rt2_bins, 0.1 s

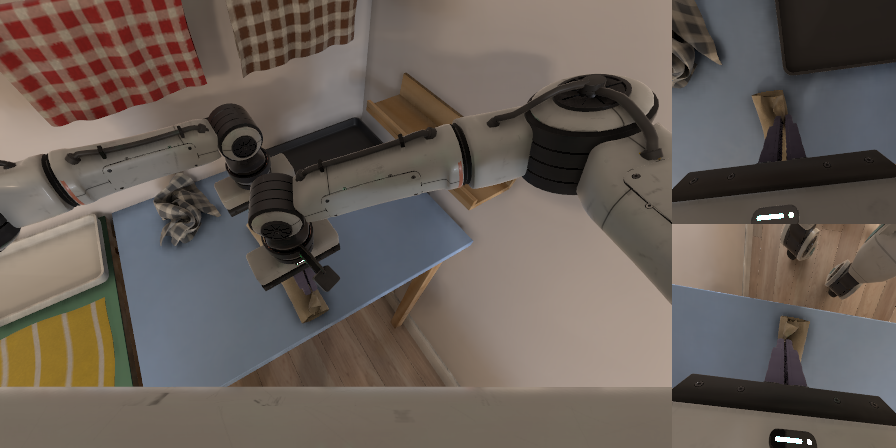R 360 52 44, 4 -6 -100, -51 86 -7, 2. L 498 132 44, 7 -4 -100, 51 -86 7, 7. Base. Head 0 56. Camera 141 0 575, 56 0 -83, 0 -100 0

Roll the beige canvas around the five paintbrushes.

0 129 127 128 127 128 128 255 129 127 128 127 128 128 242 128 128 128 128 128
